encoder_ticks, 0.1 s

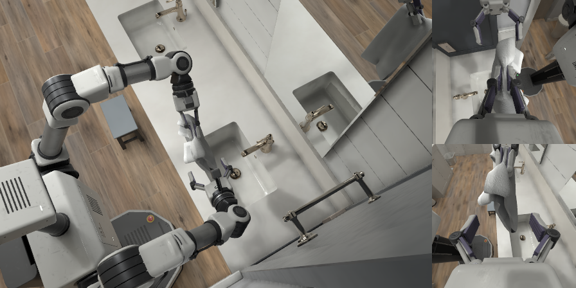R joints 160 1 108 71 -70 57, 515 -58 514, 8 89 -44, 100 -9 0, 96. L joints 155 -6 82 53 -89 68, 528 42 554, -19 -74 -65, -97 25 0, 9. Torso joints 829. Camera 403 -349 1518, 16 32 -93, 87 -49 -1
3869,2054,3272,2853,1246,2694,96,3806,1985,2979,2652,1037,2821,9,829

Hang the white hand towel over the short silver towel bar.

3860,1983,3264,2926,1227,2683,96,3805,1986,2978,2651,1035,2820,6,829
